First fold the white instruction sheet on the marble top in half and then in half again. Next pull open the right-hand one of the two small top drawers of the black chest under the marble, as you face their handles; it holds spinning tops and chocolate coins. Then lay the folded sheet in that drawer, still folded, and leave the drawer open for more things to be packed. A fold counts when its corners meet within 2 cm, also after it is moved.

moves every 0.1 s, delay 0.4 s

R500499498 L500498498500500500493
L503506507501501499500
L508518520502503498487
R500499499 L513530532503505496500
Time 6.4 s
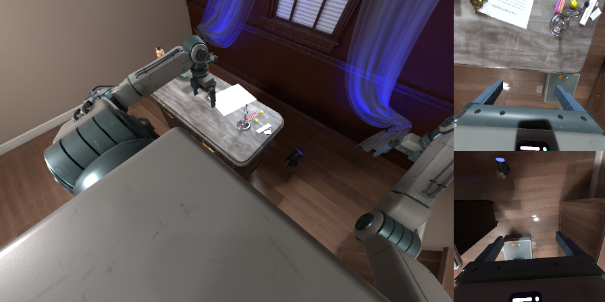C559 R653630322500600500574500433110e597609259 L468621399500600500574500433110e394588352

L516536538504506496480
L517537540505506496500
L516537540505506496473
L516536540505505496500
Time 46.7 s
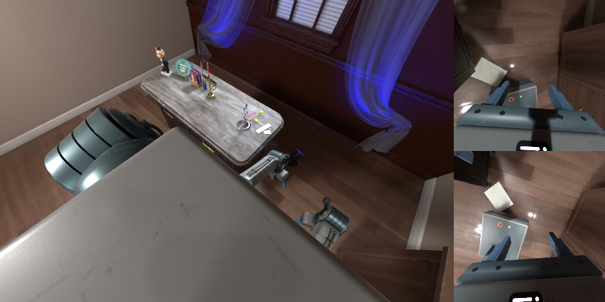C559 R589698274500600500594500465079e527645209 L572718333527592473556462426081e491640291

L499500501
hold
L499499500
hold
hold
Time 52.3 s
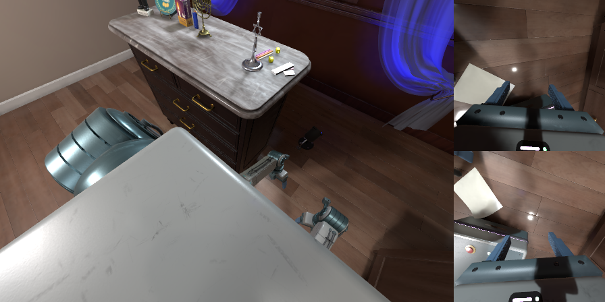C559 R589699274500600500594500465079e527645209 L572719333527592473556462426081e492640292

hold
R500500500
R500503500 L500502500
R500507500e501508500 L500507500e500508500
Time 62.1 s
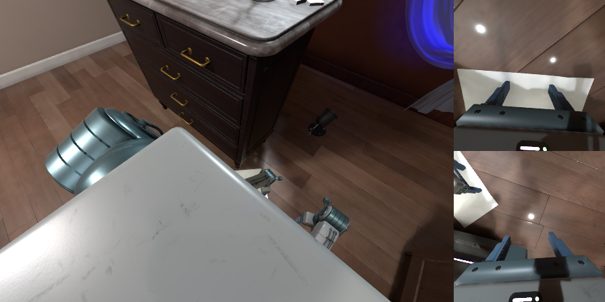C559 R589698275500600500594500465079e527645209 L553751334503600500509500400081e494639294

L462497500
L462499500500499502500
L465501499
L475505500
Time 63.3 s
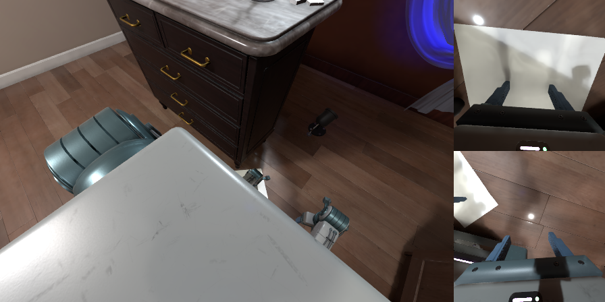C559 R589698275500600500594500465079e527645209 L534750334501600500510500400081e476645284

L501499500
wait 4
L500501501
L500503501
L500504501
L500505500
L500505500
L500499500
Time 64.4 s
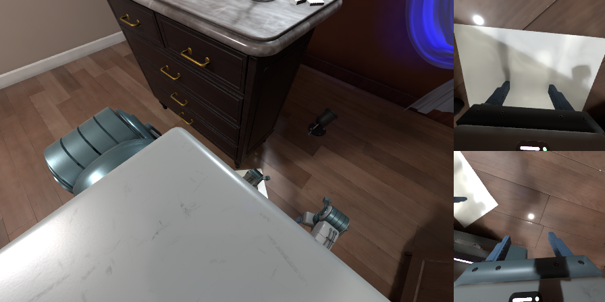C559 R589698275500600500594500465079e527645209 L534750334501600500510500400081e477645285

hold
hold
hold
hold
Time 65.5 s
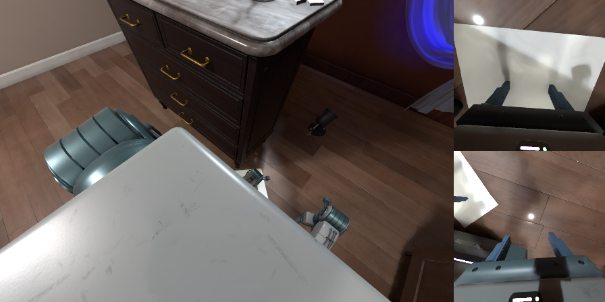C559 R590698275500600500594500465079e527645209 L534751334500600500510500401081e477644285

hold
hold
hold
hold
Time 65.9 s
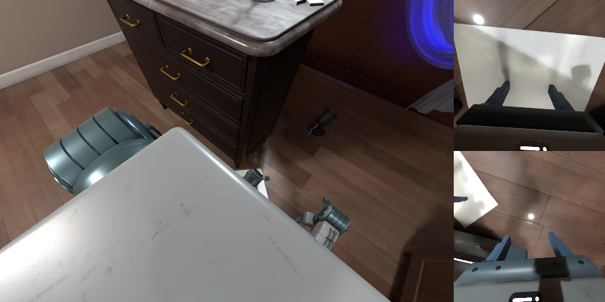C559 R590698275500600500594500465079e527645209 L534751334500600500511500401081e477645286

L498501499500500500493
hold
L499502499500500500493
hold
L499502499500500500493
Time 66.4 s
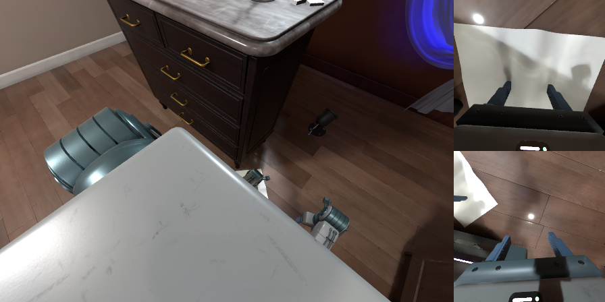C559 R590698275500600500594500465079e527645209 L534751334500600500511500401076e478644286

hold
L499501499500500500493
hold
L499502499500500500493
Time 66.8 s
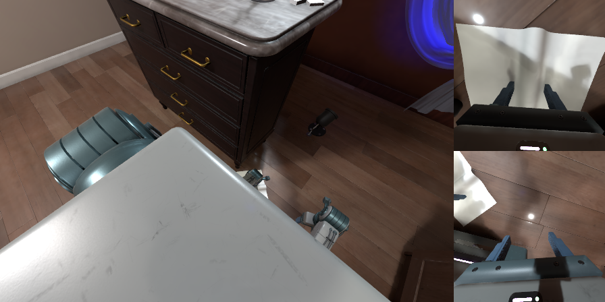C559 R590698275500600500594500465079e527645209 L534751334500600500511500401062e478644286

hold
L499501499500500500494
hold
L499502500500500500493
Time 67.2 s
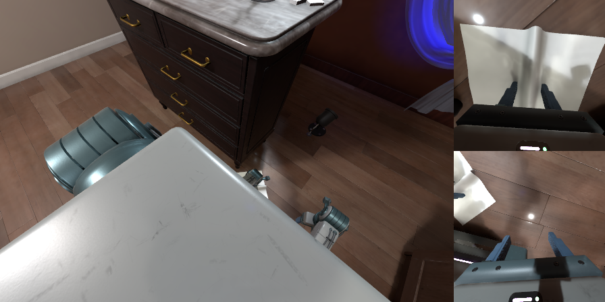C559 R590698275500600500594500465079e527645209 L534751334500600500511500401049e477644285

hold
L499502500500500500497
hold
hold
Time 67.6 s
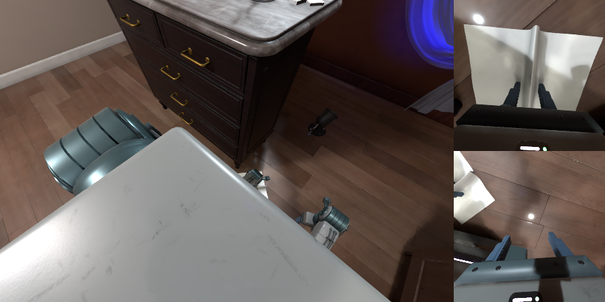C559 R590698275500600500594500465079e527645209 L534751334500600500511500401037e477644285

L499496500
L499492499500500501494
L499487499
L500483499500500500493
L500481500
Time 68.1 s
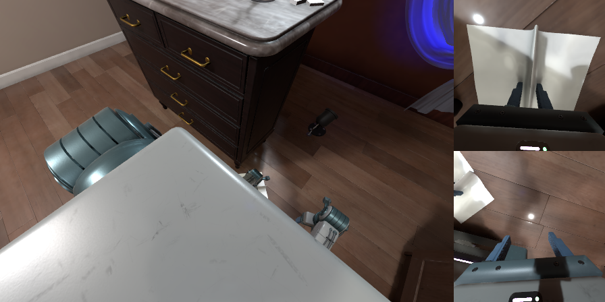C559 R590698275500600500594500465079e527645209 L534751334500600500511500401028e477644286

L500480500500500500497
L501480500
L500481500
L500486500
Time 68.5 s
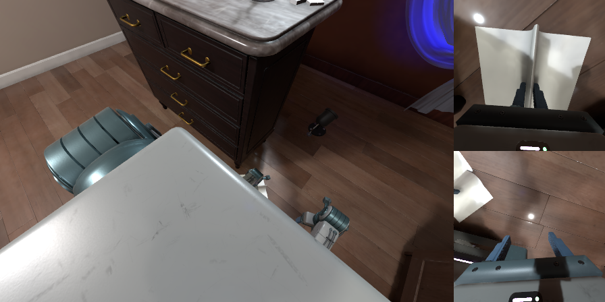C559 R589698275500600500594500465079e527645209 L533748334499600500511500401015e476645283

hold
hold
L500499500500500500494
L500499500500500500494
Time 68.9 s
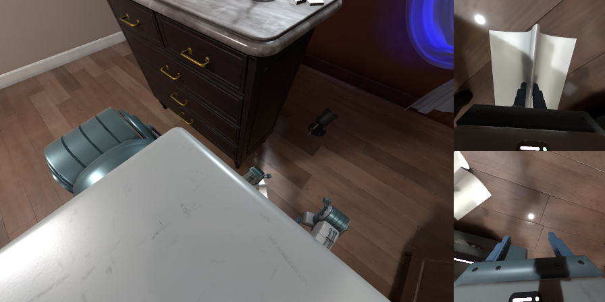C559 R589698275500600500594500465079e527645209 L533741334500600500511500401012e474645280

L500499500500500500494
hold
L500499500500500500495
hold
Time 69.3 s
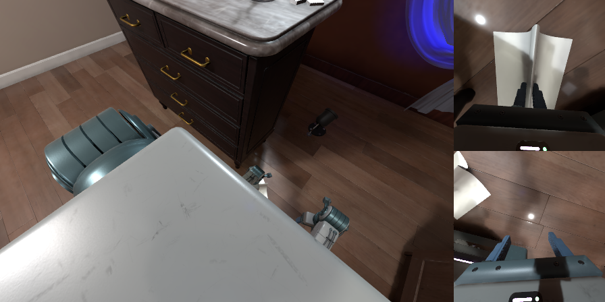C559 R589698275500600500594500465079e527645209 L533740334499600500511500401012e474645279

hold
hold
R501497502501499500500 L501497500500501500500
R505489511506495501500 L505486502499503498500
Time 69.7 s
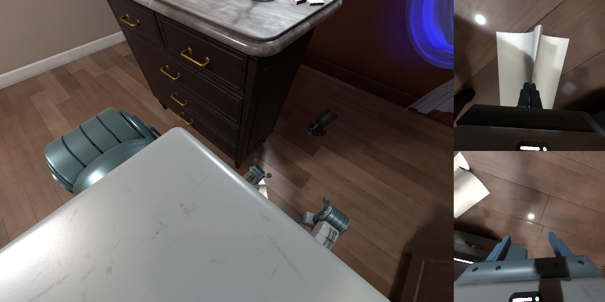C559 R589698275500600500594500465079e527645209 L533740334499600500511500401002e474645279

R509480522512491502497 L510474505497505496500
R513473530516488502500 L514465507496506494500
R514470534518487502500 L516462508495506494500
R514469535518486502500 L517462508495507494500
R514468535518486503496 L518461509495507494500
R514468534518486503500 L521461509496509494500
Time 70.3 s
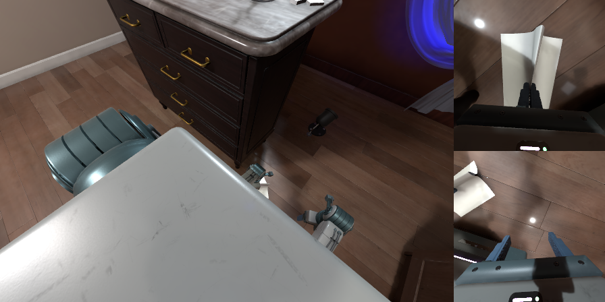C559 R591694279498600508596504471079e529646209 L535735335502600498507498400002e474645279

R514468534518487503500 L524460510496511494500
R514467534519487502500 L529459511497513493500
R513467534519486502497 L533458513498515493500
R513467533518486503500 L536458514498516493500
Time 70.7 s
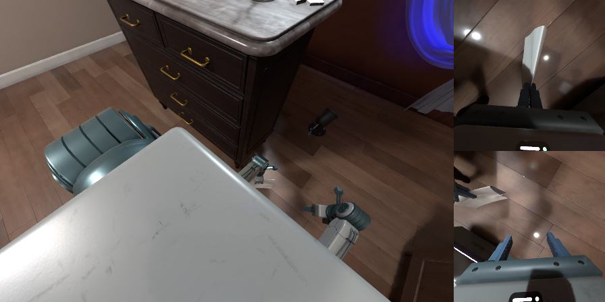C559 R596684291492596528599511489072e538646211 L541722338509599492499492400002e474645280

R513467533518486503500 L537459515499517493500
R514467533518486503500 L537459514499517493500
R513466533519486502496 L537459514499517493500
R513466532519487502500 L537459514499517493500
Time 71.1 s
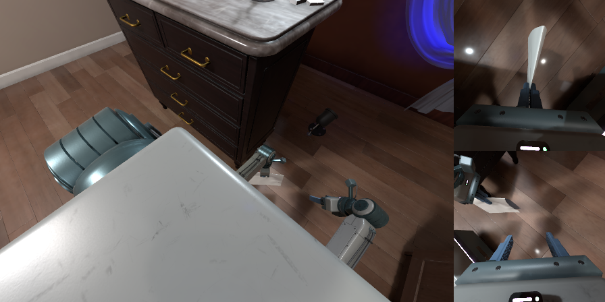C559 R601674303484588545599514508069e549646213 L551708342515598487483490402002e479644284

R513466532519487503500 L537459514499517493500
R513466532518487503500 L537459514498517493500
R513466532518486503496 L537459513498517493500
R512466532518486502500 L537459514499517493500
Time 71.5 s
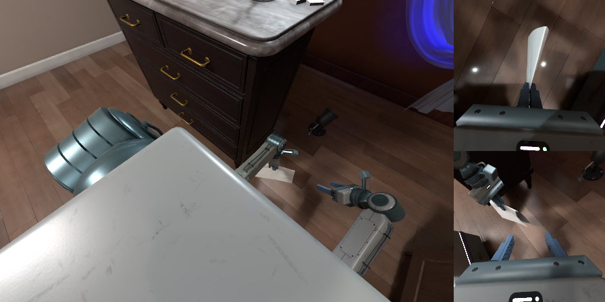C559 R605663314472576559595514527065e560645216 L563695347519597482463490408002e488641292

R512465531518486502500 L536459514499517493500
R513465530518487502500 L536458514499517493500
R512467528518487502500 L536458514499517493500
R509476520513491502500 L536458513499517492500
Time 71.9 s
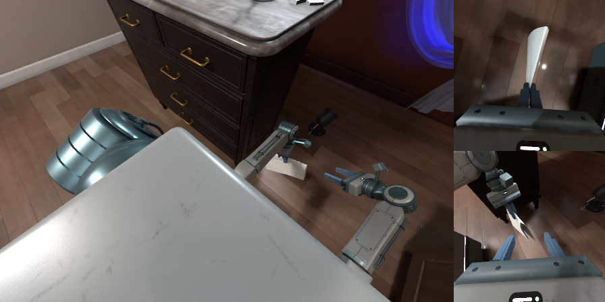C559 R609653324461563567590511542061e571641222 L574683351522595477447492416002e497636301

L534460513499516493500
L524471509499511495500
hold
R499498500
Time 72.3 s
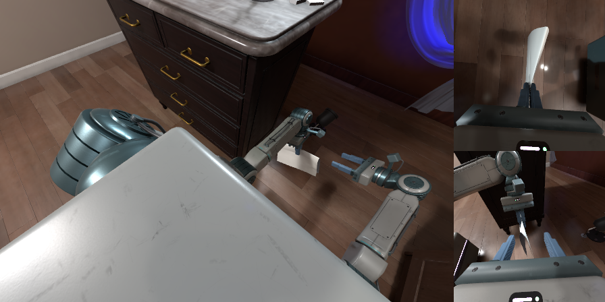C559 R613641335447545571581502559061e581635230 L588668356525592471429497430002e507628310

hold
hold
hold
hold
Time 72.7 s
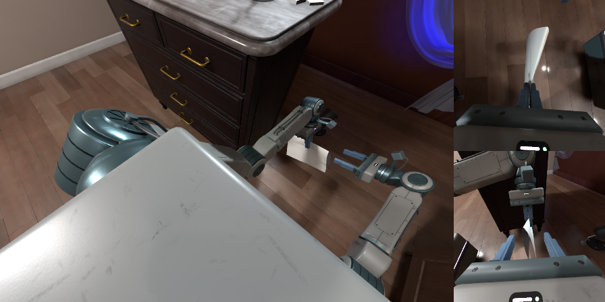C559 R614639337444542572579500561061e583634233 L596659359526591467421500439002e514620318

R499499501
hold
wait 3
R499497500 L499497500
R499494500e500495501 L499494500e500495501
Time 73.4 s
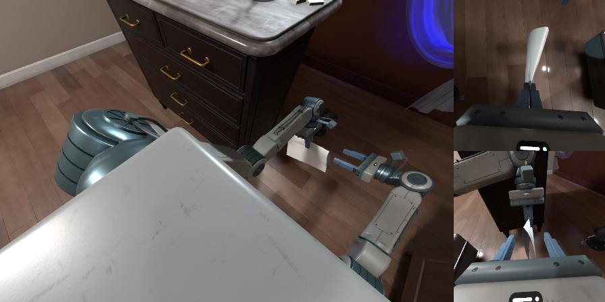C559 R614639337445542572579500561061e583634233 L596659359526591467421500439002e514620318

R499490500e500490501 L499490500e500490501
R500485500e500485501 L499485499e500485501
R500482499e500482501 L499482499e501482501
R500478499e500479501 L499478499e501478501
R499474499e500475501 L500474500e501475501
R499470500e501473501 L500470500e501472501
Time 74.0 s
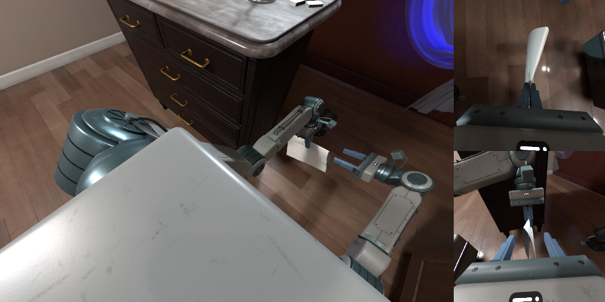C559 R614639337445542572579500561061e583634233 L596659359526591467421500439002e514620318

R499467500e501472502 L500467500e502471501
R499466500e501472502 L499466500500501500500e501471501
R500469500e501472501 L499469500e501472501
R500470500e501473501 L499470500e501472501
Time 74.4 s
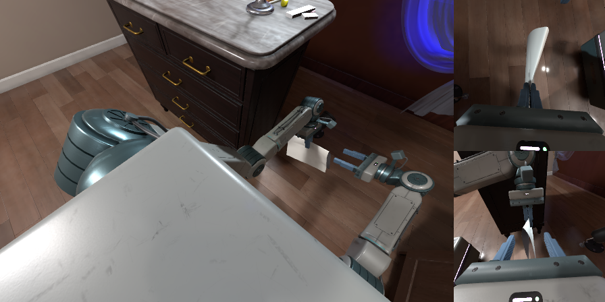C559 R614639337445542572579500561061e583634233 L596659359526591467421500439002e514620318

R500473500e501473501 L500473500e500473501
R499473500e500474501 L500473500e500473501
R499473499e500474501 L499473499e500473501
R499472499e500473501 L499472499e500473500
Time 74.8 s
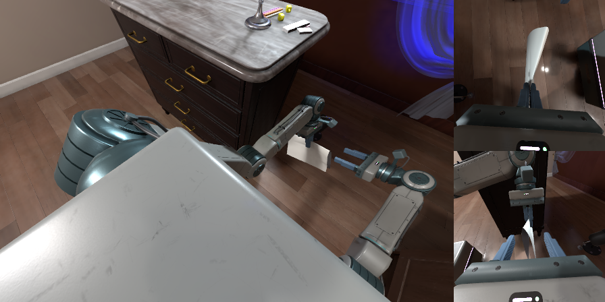C559 R614638337445542572579500561061e583635233 L596658359526591466421500439002e515621318

R499473499e500473501 L499472499e500473500
R499472500e501473501 L500472500e501472501
R499473500e501473501 L500473500e501473501
R500473500e501473501 L500473500e500473501
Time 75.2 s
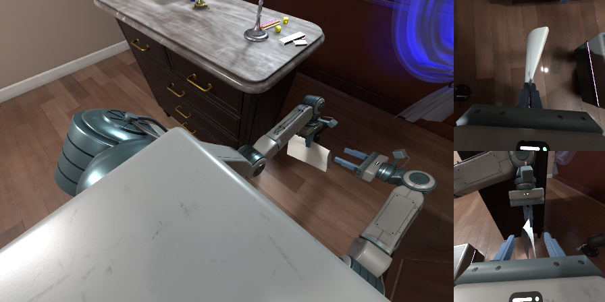C559 R614637337445542572579500561061e583633233 L596658359526591466420500439002e515619318

R500473500e501473501 L499473500e500473501
R500473500e501473501 L499473500e500473501
R499473500e500473501 L499473500e500473501
R499472500e501473501 L499472500e500473501
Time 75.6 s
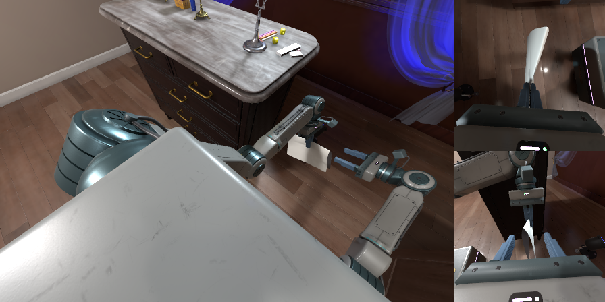C559 R613638337445542572579500561061e583633233 L596658359526591466420500439002e515619318

R499472499e501473501 L499472500e500473501
R499472499e501473501 L499472500e500473501
R499473499e501473501 L499473499e500473501
R499473500e500473501 L499473499e500473501
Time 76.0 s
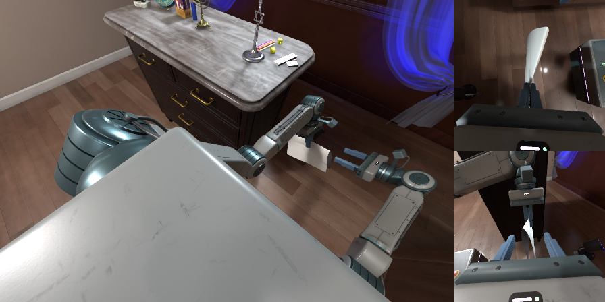C559 R614638337445542572579500561061e583635233 L596658359526591466420500439002e514621318

R499473500e501473501 L500473499e501473501
R499472500e501473502 L500472500e501473501
R499472500e501473501 L500472500e501473501
R500473500e501473501 L499473500e500473501
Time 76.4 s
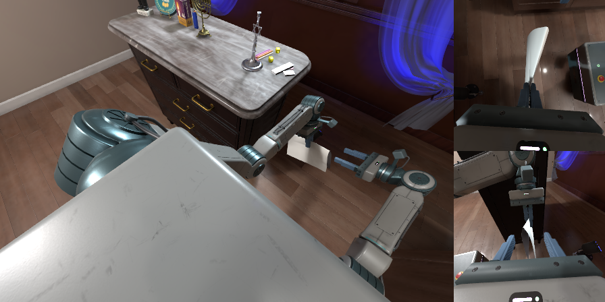C559 R613638337445542572579500561061e583635233 L596658359526591466420500439002e514621318

R500472500e501473501 L499472500e500473501
R499473499e501473501 L499473500e500473501
R499472499e501473501 L499473500e500473501
R499473499e501473501 L499473499e500473501
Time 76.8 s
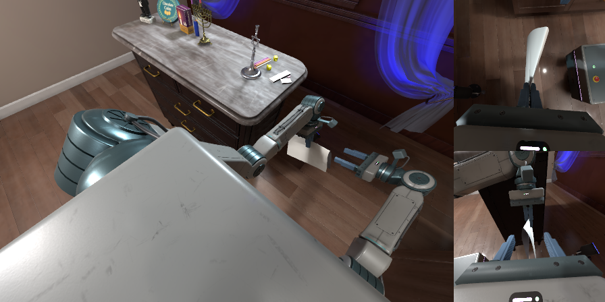C559 R613637337445542572579500561061e583635233 L596658359526591466420500439002e514621318

R499473500e501473501 L499473499e501473501
R499473500e501473502 L499473499e501473501
R499472500e501473502 L499472500e501473501
R499473500e501473501 L499473500e501473501
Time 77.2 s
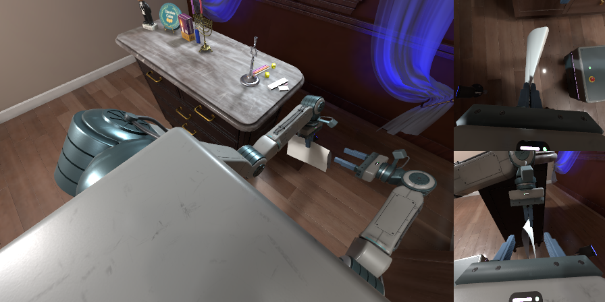C559 R613638337445542572579500561061e583635233 L596658359526591466420500439002e514621318

R499472500e501473501 L499472500e501473501
R499474499e501473501 L499474500e501473501
R499473499e501473501 L499473500e501473501
R499474499e501473501 L499474500e501473501
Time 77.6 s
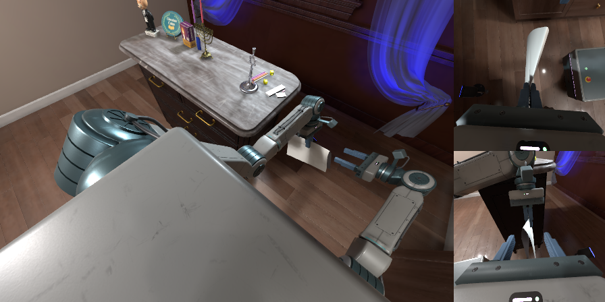C559 R613638337445542572579500561061e583635233 L596658359526591466420500439002e514621318

R499474500e501473501 L499474499e501473501
R499476500e501473501 L499476499e500473501
R499479500e500474501 L499479499e500474501
R499483500e500479501 L500483500e500479501
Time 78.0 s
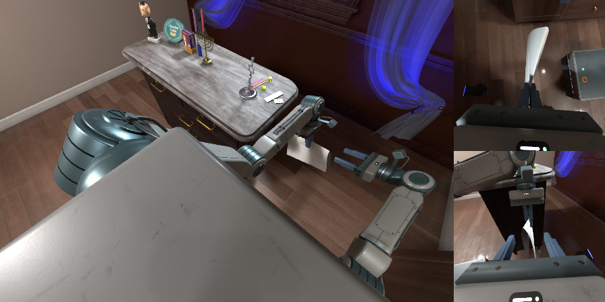C559 R613638337445542572579500561061e583634233 L596658359526591466420500439002e514620318

R499488499e501485501 L499487500e501485502
R499492499
hold
hold
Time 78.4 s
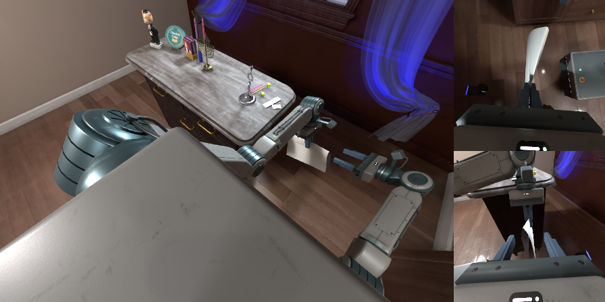C559 R613639337445542572579500561061e583635233 L596659359526591466420500439002e514621318

hold
hold
R499495500e501495502 L499495499e501495501
R500490500e501490502 L500490499e501490501
